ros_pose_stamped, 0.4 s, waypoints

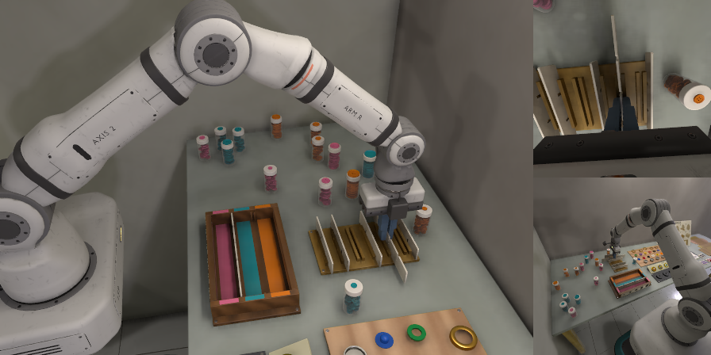R 700 -10 25, 1 0 -100, 100 -8 1, 3. Base. Camera 347 -622 704, 14 78 -61, 97 -22 -5
pose: {position: {x: 0.7001, y: -0.0104, z: 0.0248}, orientation: {x: 0.736, y: 0.677, z: 0.002, w: 0.002}}
gripper: {position: 0.0028}
base: {forward: 0.0000, left: 0.0000, turn_left: 0.000}

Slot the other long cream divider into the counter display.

pose: {position: {x: 0.6981, y: -0.0100, z: 0.0408}, orientation: {x: 0.736, y: 0.677, z: 0.000, w: 0.002}}
gripper: {position: 0.0002}
base: {forward: 0.0003, left: 0.0000, turn_left: 0.000}
